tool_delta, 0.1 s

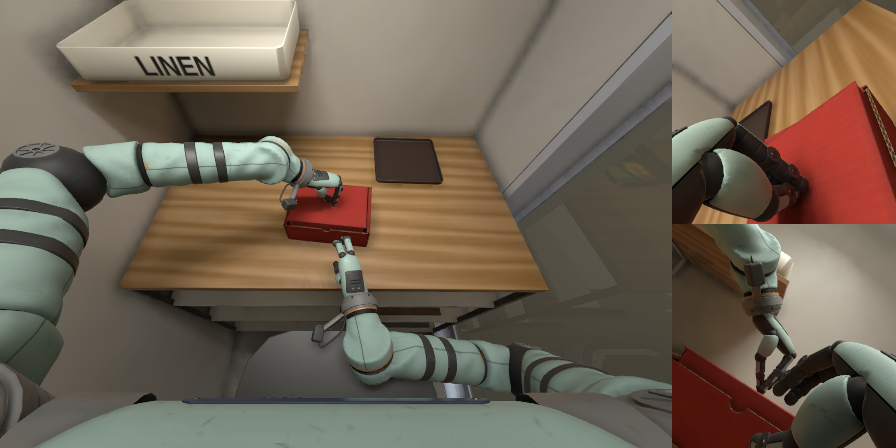R 2 467 218, -27 65 71, 7 -72 69, 36, tips 12 16 105, 18 63 105, 3 66 105. L -8 470 370, 14 99 2, -92 13 -36, 0, tips 10 -40 102, 20 -40 105, 2 -43 106. Base. Head 0 52. Camera 1389, 0 84 54, 100 0 0

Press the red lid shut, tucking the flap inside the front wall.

R496495487500500500504t500497500i500502500m500501500 L501502509500500500500t500501500i499500500m501502499 B500500500
